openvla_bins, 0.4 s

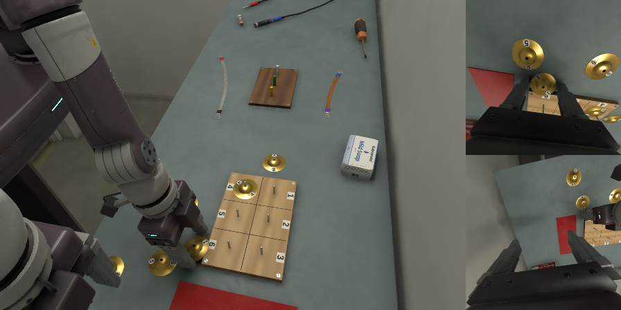R -153 173 333, 9 68 73, 24 -72 65, 94. L -72 158 593, 32 69 65, 25 -72 65, 59. Camera 555, -9 -68 -73

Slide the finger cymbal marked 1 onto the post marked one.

128 128 128 128 128 128 255 129 130 131 128 128 128 161
